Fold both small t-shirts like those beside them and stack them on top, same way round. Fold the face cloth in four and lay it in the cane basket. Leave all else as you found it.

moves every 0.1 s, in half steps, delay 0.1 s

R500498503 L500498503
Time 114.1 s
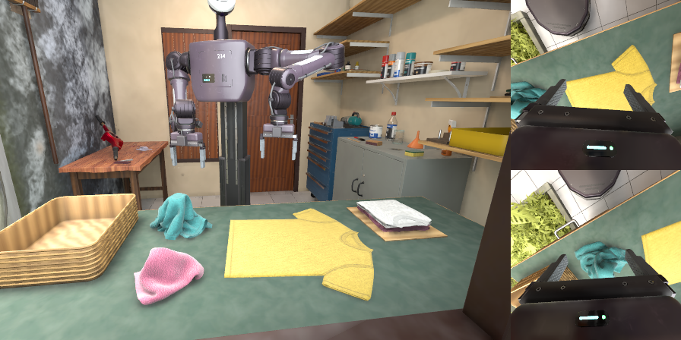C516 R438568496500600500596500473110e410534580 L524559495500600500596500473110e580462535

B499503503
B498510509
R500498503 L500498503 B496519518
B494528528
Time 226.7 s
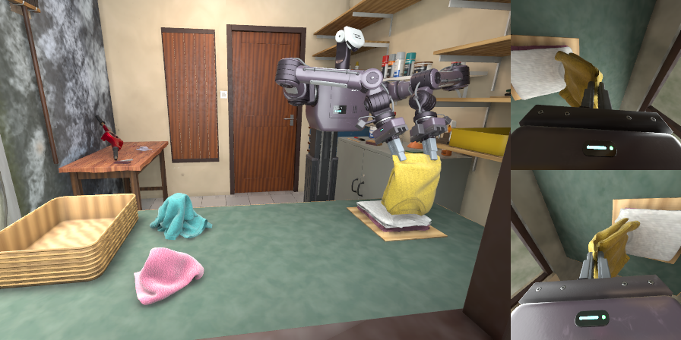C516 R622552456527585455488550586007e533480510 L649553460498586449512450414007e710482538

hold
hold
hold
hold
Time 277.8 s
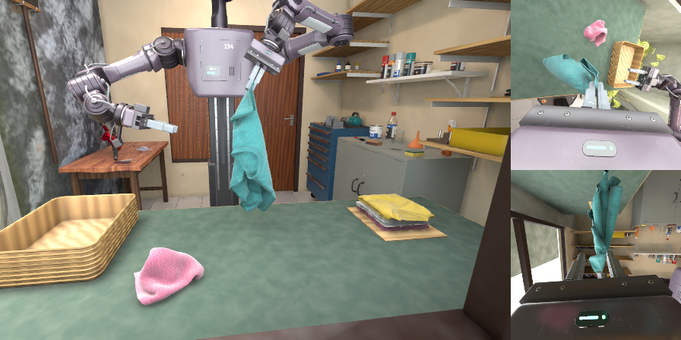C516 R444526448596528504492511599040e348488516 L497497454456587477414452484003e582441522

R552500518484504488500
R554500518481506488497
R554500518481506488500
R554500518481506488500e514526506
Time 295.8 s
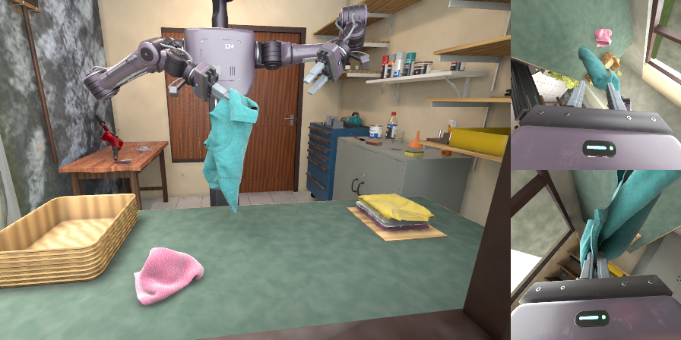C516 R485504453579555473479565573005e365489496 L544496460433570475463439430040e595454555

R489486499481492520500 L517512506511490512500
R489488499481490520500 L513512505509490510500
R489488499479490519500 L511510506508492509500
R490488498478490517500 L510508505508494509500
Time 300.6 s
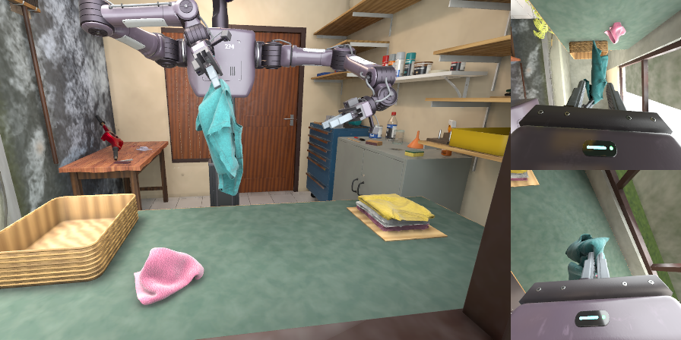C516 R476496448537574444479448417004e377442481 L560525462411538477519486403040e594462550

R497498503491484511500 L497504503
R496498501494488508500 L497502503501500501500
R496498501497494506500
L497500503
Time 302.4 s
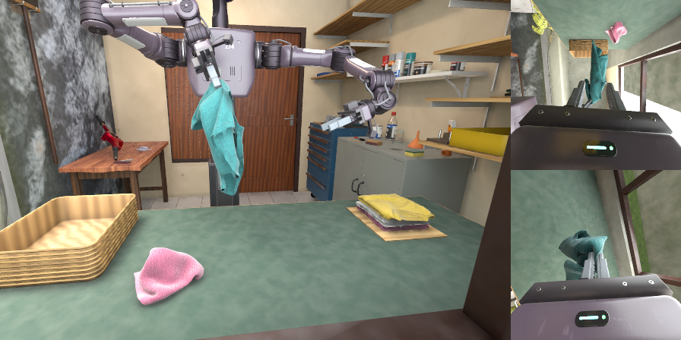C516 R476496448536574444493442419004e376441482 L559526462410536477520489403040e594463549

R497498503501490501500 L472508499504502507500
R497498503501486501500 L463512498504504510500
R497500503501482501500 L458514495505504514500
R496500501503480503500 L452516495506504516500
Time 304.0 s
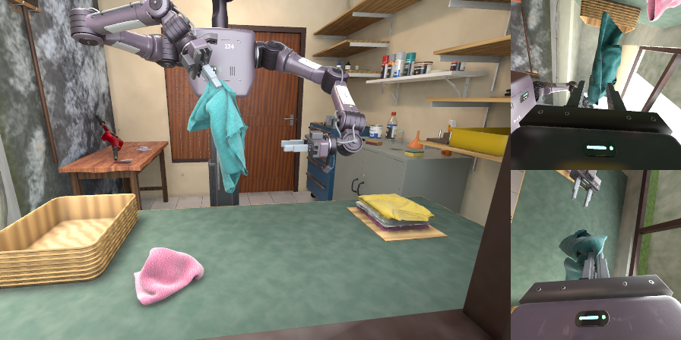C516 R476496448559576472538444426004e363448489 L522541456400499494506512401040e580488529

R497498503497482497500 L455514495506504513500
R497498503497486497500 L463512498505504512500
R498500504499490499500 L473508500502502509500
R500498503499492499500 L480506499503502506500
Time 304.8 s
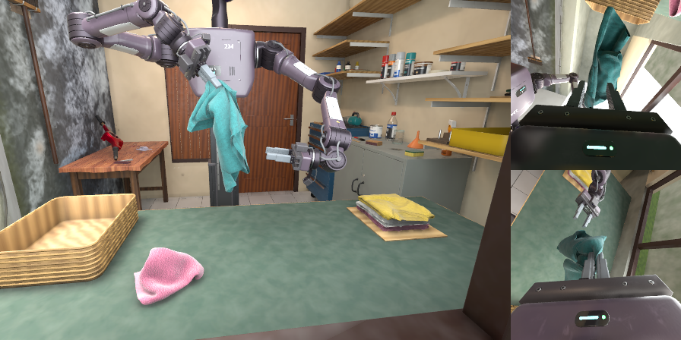C516 R476496448564574480547442433003e362450490 L511545454401487497500517401040e573495523

hold
R497498503
hold
L500498503
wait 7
L494498503
L487496504
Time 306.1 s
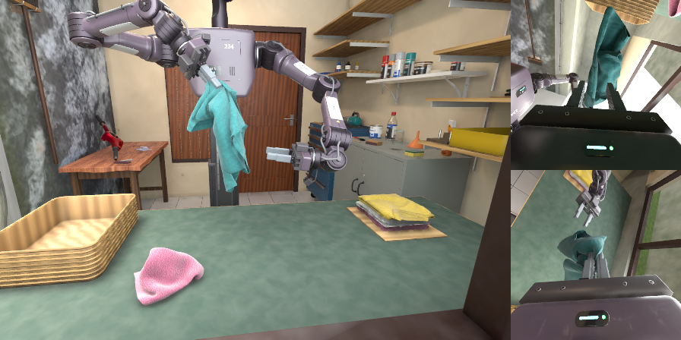C516 R475496448564574480547442433003e362450490 L511545454401487497500517401040e573495523

L480496505
L476494506500500500497
L470494506
L467494508
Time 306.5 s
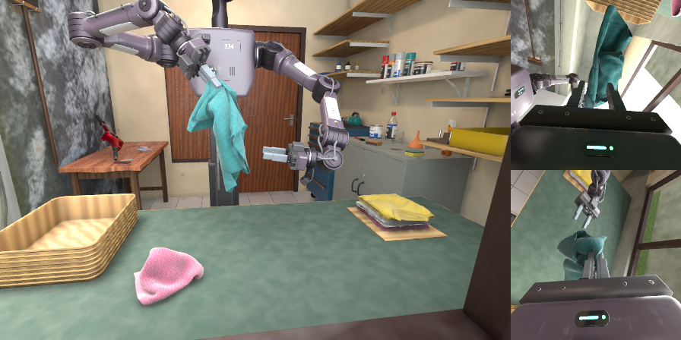C516 R475496448564574480547442433003e362450490 L507544454401487497500517401040e573496524

L466494507
L466494504
L466494504
L464494503
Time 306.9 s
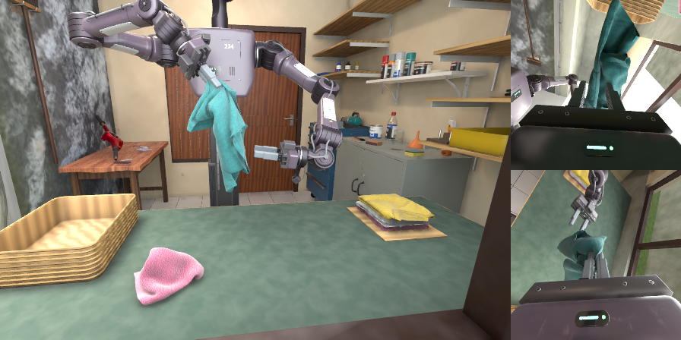C516 R475496448564574480547442433003e362450490 L500544455401487497500517402037e572498526

L464494503
L466494504
L470494503
L473494503
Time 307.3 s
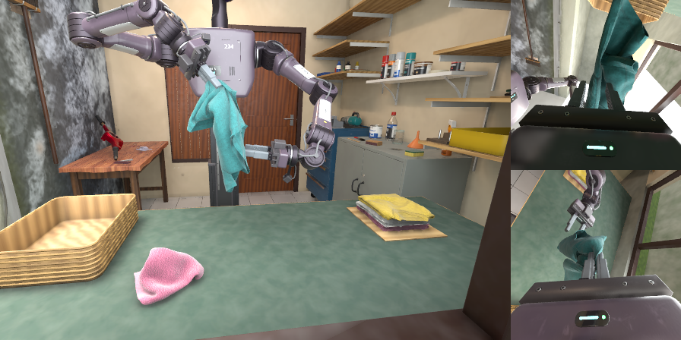C516 R475496448564574480547442433003e362450490 L492543455401487497500517402037e571500526

L480496502
L486498502
L491498502
hold
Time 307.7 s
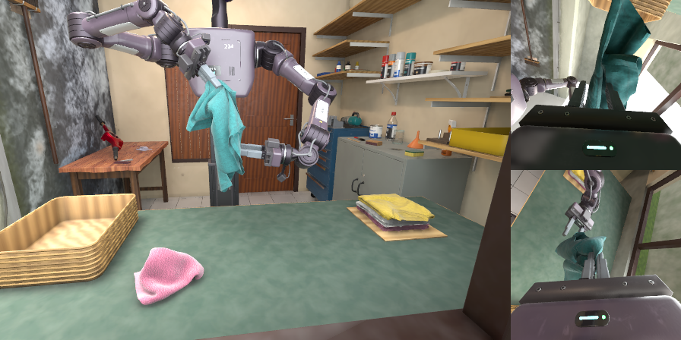C516 R475496448564574480547442433003e362450490 L488542455401487497500517402037e570501526

hold
hold
hold
L500498503
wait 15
L500494506500500500483
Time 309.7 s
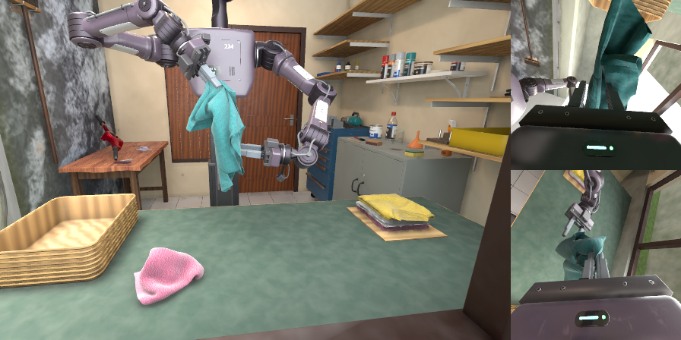C516 R475496448564574480547442433003e362450490 L488542455401487497500517402037e570501526

L501490507
hold
hold
hold
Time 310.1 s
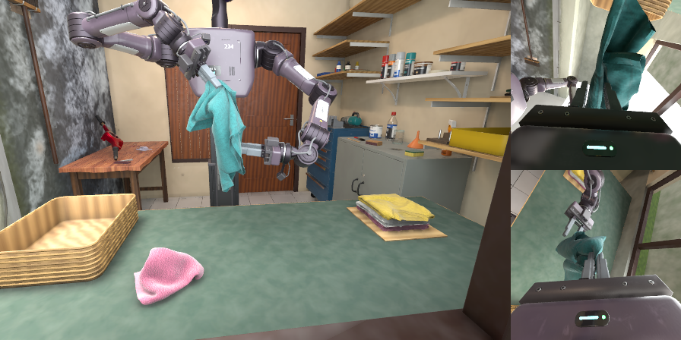C516 R475496448564574480547442433003e362450490 L489541455401487497500517402020e571500527

hold
hold
hold
L496496504
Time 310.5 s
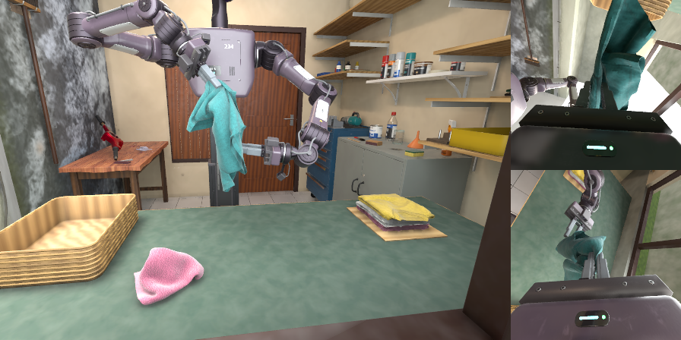C516 R475496447564574480547442433003e362450490 L489541455401487497500517402020e571500527

L494496503
L494498503
L493498501
L491498502
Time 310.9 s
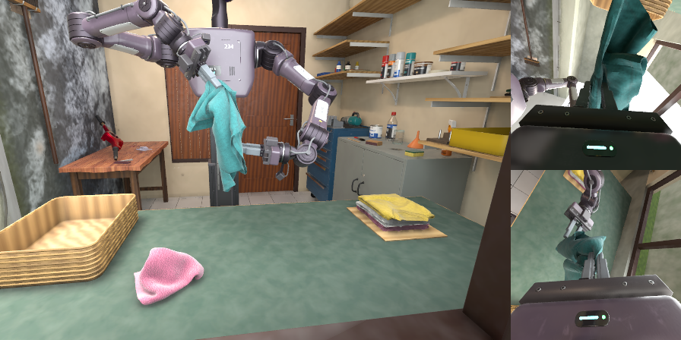C516 R475496448564574480547442433003e362450490 L487541455401487497500517402020e570501527

L493496504
hold
hold
L500500503
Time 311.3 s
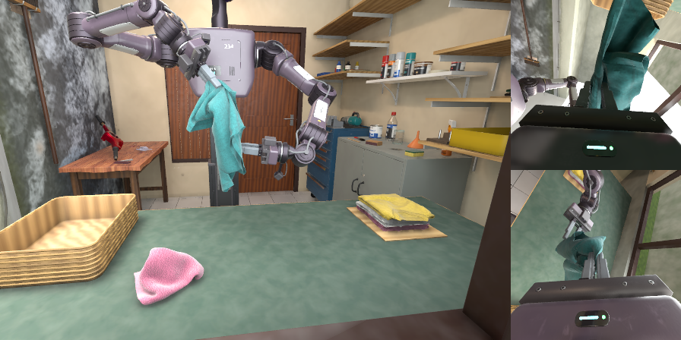C516 R475496448564574480547442433003e362450490 L487541455401487497500517402020e570501527

hold
hold
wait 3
L494498503
L491496502
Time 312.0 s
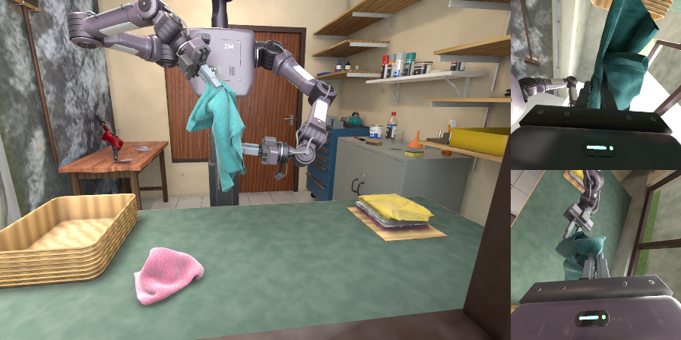C516 R475496448564574480547442433003e362450490 L486541455401487497500517402020e570501527

L491496502
L491498502
hold
L497498503
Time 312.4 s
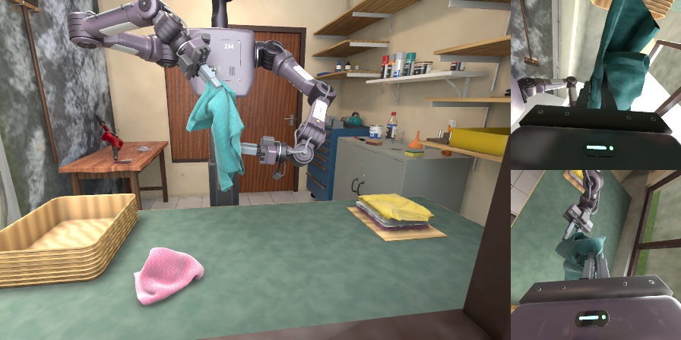C516 R475496448564574480547442433003e362450490 L485540455401487497500517402020e570502526

L500498503500500500490
L500498503499500501490
L500498503499500501490
hold
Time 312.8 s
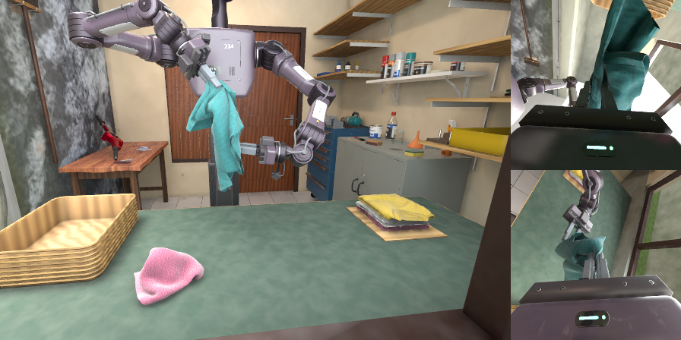C516 R475496448564574480547442433003e362450490 L485540455401487497500517401020e569502526

hold
L498500504501500499495
L498500504500500500495
L500498503499500499495
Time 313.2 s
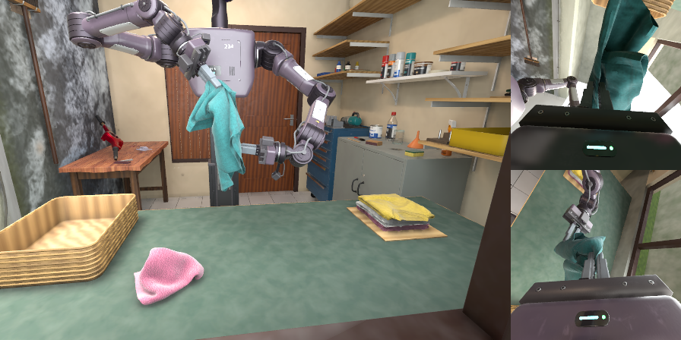C516 R475496448564574480547442433003e362450490 L485541455401487497500517401010e569502526

hold
L500498503500500500500
hold
hold
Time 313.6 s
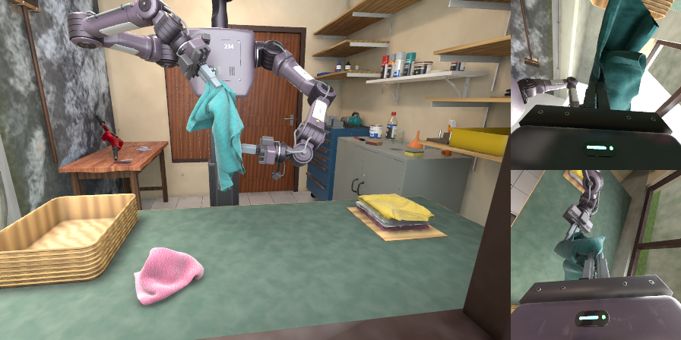C516 R475496448564574480547442433003e362450490 L485541455401487497500517401003e570502526

hold
hold
hold
hold
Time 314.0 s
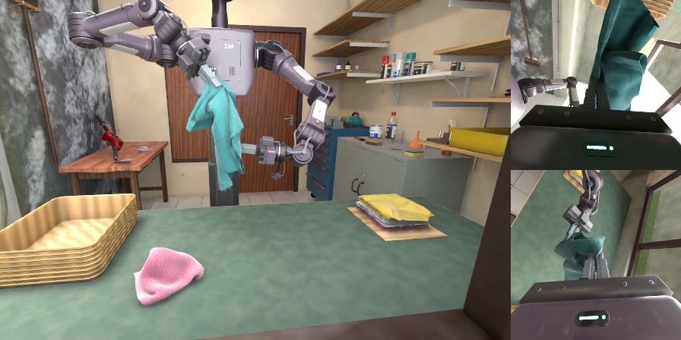C516 R475496448564574480547442433003e362450490 L485541455401487497500517401003e570502526

hold
hold
hold
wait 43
R500498503500502500500 L507496502500498497500
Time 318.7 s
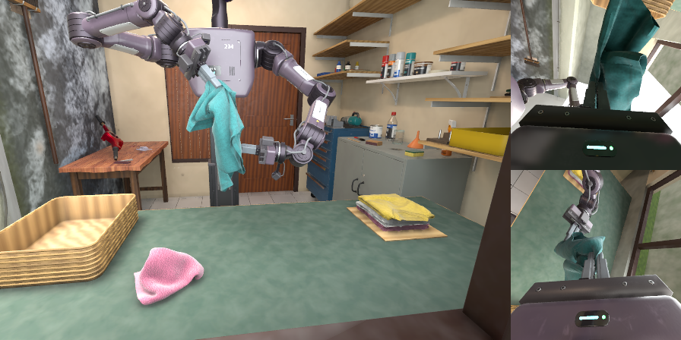C516 R475496448564574480547442433003e362450490 L485541455401487497500517401003e570502526

L515494502497498494500
R500498500501504501500 L525490504496498490500
R499498499501508501500 L534488502495496486500
R499498499501508501500e507490496 L541484501494494481500
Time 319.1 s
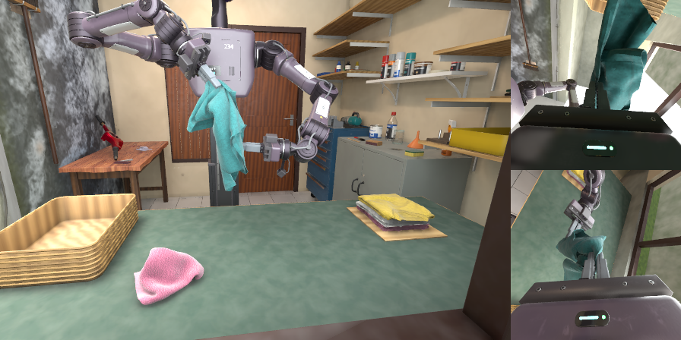C516 R475496447563575478544443431003e362450489 L490539455400495495504515401003e574498529

R499498499501508501500 L547482501494494478500
R499498499501510501500 L547480501494494478500
R497500497501512501500 L543480499491494478500
R496498496501512501500 L538478498491494478500
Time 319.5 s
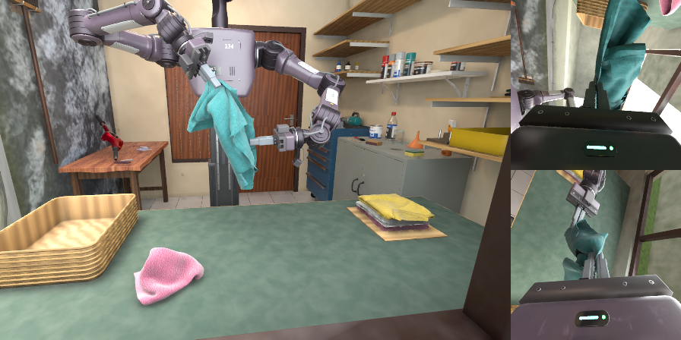C516 R475496446560576475539444427003e363448489 L500535455401511490511508401003e582490535

R496498496501510501500 L536478497493494477500
R496498496500510500500 L530478497493494477500
R496498496500510500500 L527476497493494477500
R496498496500512500500 L524474497493492477500
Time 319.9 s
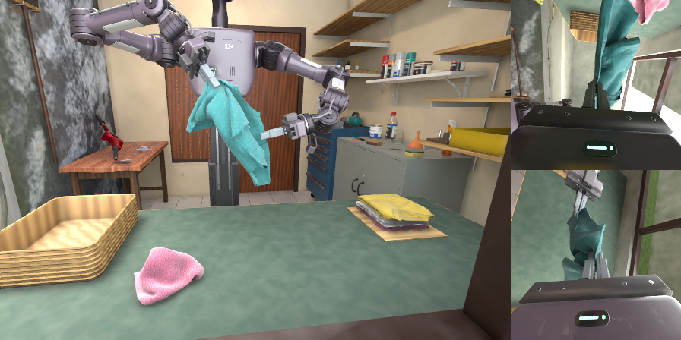C516 R475496444558576471534445423003e364447488 L508531454405527484516500401003e587483539

R496498496500512500500 L523474495491492478500
R494498497500510500500 L520474495491494478500
R494498497500510500500 L519472494491494478500
R495498494500512500500 L519470494493494477500
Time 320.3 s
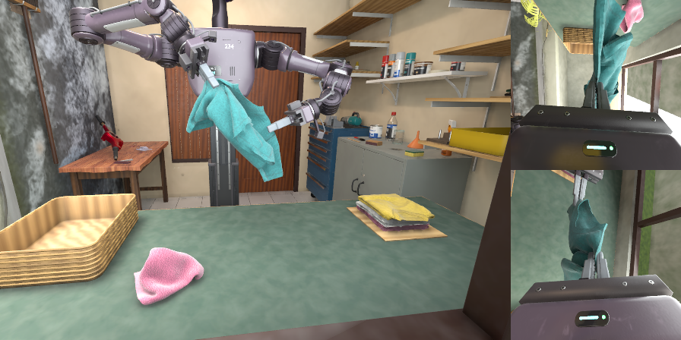C516 R474496443555576466527445421004e365447488 L513525452412541477521490403003e591477543

R495498494500512500500 L517470495493492477500
R495500494500510500500 L516470494491492478500
R494500497500510500500 L516472494491494478500
R494498497500510500500 L514470495491494478500
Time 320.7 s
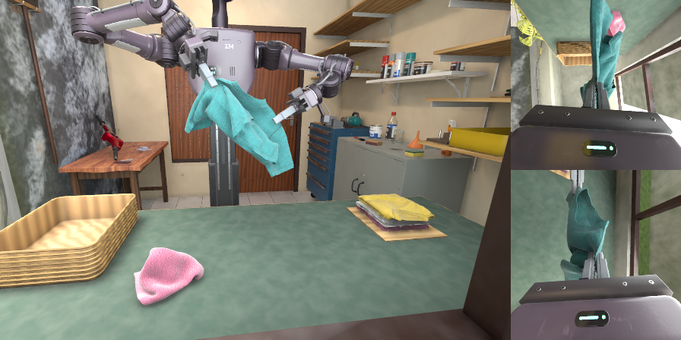C516 R474496441552577462520446419004e366447487 L517519450422554470524481405003e592471545

R496498496499510499500 L514470495491492478500
R496498496499510499500 L512470495494492478500
R496498496500510500500 L512470495494492478500e502480496
R495498494500510500500 L510470493491492478500
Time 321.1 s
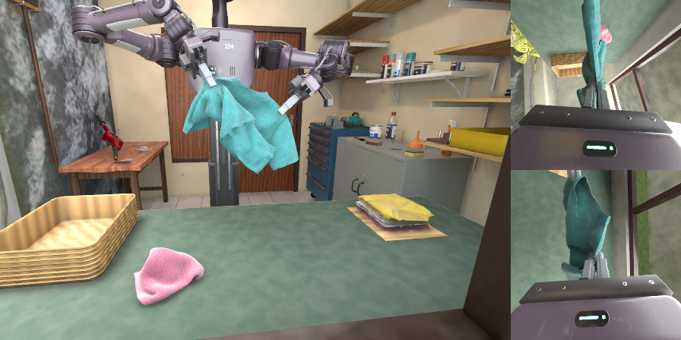C516 R473496439549576458514445417004e367446486 L520513448433564462525471408003e593467546

R496500496499508499500 L512472492491492478500
R497498497499508499500 L510472493491492478500
R497498497499510499500 L509470495491492478500
R496498496499508499500 L510470493491490478500
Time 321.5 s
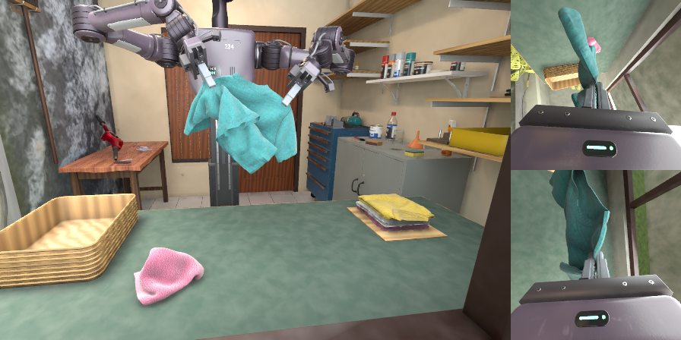C516 R473496438546576454508445417004e368446486 L523507446447571453526461412003e593464546

R494498497500508500500 L509470495490490480500
R494498497500508500500 L509470495490492480500
R496498496499508499500 L509470495491492478500
R497500497499508499500 L506472495491492481500
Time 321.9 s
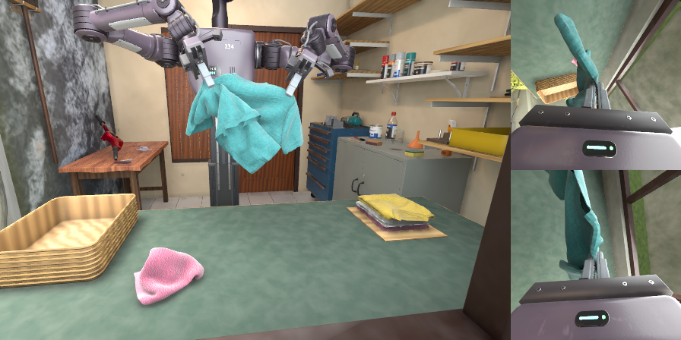C516 R473496437544575451503444417004e369446485 L526500445463575445524451417003e593463543

R496500498500506500500 L503476494492494483500
R497498500500504500500 L503482497494494487500
L501486499495496491500
hold
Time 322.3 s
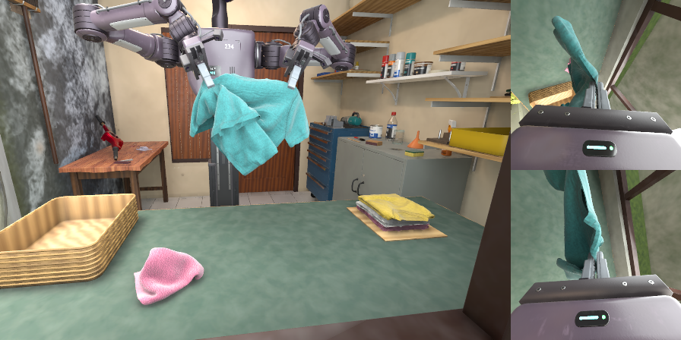C516 R473496436543575450500445417004e370446484 L527496443472575440523444420003e592461540

hold
hold
hold
hold
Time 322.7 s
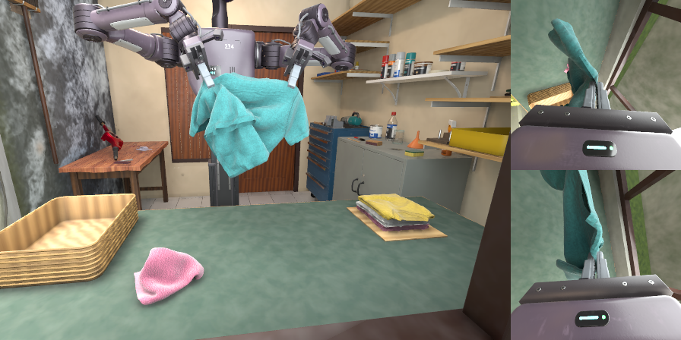C516 R473496436543575450500444417004e370446484 L527496443473575440522444420003e592461540

hold
hold
hold
hold
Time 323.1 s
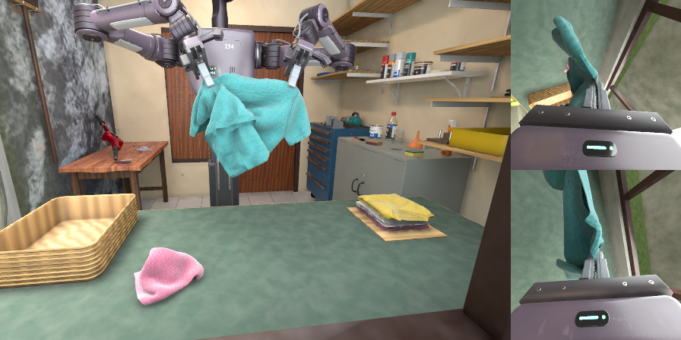C516 R473496436543575450500444417004e370446484 L527496443473575440522444420003e592461540

hold
hold
hold
hold
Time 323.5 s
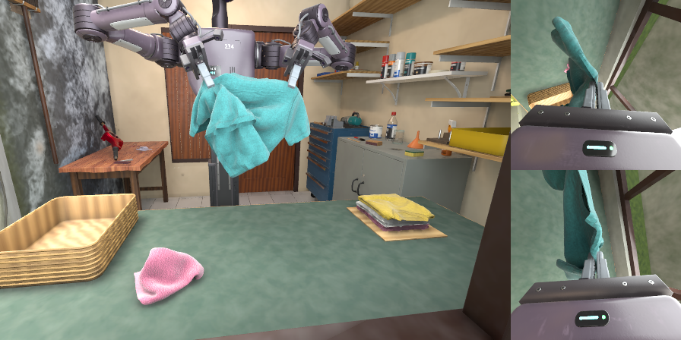C516 R473496436543575450500444417004e370446484 L527496443473575440522444420003e592461540

hold
hold
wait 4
R499504501500500497500 L497496503
R499508501502498493500 L496496504501500499500
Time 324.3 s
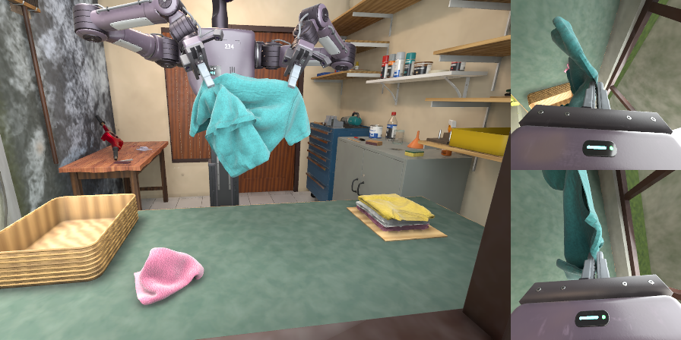C516 R473496436543575450500444417004e370446485 L527496443473575440522444420003e592461540

R500516503505496487500 L494494505503500500500
R501520504508494485500 L494492505
R503526506509492481500 L494492505504502502500
R505530506510492478500 L493494507
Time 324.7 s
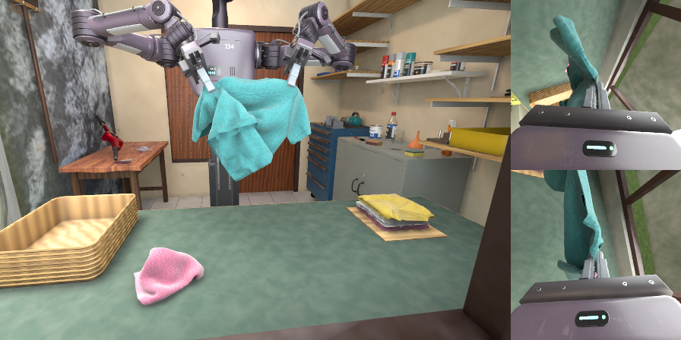C516 R473501436551573455498448414004e365452487 L526495444472576441522445419003e592461539

R508532506511492476500 L493492507504500502500
R510530505512492478500 L493492507504500502500
R510528505511492479500 L494492505504502502500
R511530506510492478500 L494494505503502503500
